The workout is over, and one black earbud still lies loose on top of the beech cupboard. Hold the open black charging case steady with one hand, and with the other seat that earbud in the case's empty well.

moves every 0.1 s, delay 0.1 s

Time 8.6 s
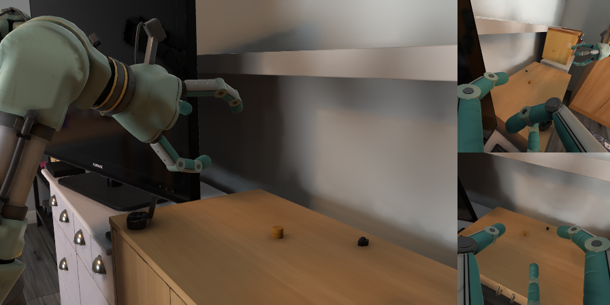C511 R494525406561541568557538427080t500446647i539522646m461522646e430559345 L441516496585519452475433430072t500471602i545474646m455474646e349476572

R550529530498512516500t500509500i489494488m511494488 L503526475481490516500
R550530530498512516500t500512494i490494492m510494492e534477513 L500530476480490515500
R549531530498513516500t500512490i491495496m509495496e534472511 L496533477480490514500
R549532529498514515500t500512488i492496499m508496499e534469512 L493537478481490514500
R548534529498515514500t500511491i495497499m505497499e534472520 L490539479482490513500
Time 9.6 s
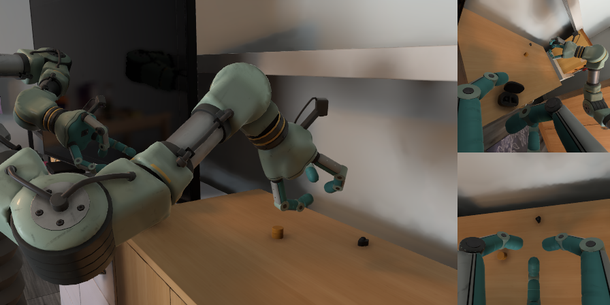C511 R538557431556573540502547412030t500476633i519511632m481511632e458539364 L437548478587532463524406476072t500471602i545474646m455474646e372510565

R527525516498511507500e518484533 L487525493492495504500
R519518512498508504500e514487527 L490518495495496503500
R513511509499505503500e509490520 L492512496497498502500
R506505505500503501500
hold
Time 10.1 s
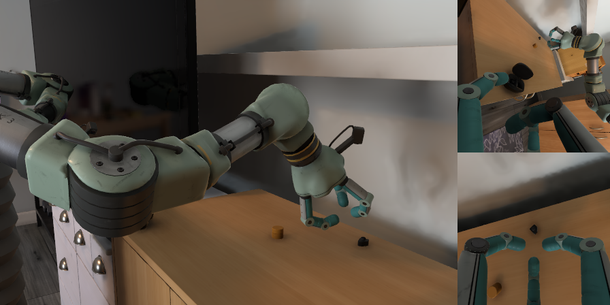C511 R549567437554579530486544411029t500478633i519511632m481511632e464533374 L432558476587534465531406487072t500471602i545474646m455474646e371522563

hold
hold
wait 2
R498498500
R497497500
R497496500
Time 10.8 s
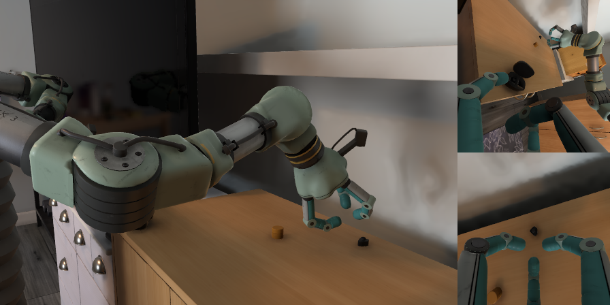C511 R549568437554579530485544411029t500478633i519511632m481511632e464533374 L432558476587534465531406487072t500471602i545474646m455474646e371522563

hold
hold
hold
R500499502502504502500t500499500i501500500m499500500e503495506
R502499503504509505500
R504500504506516508500e508486514
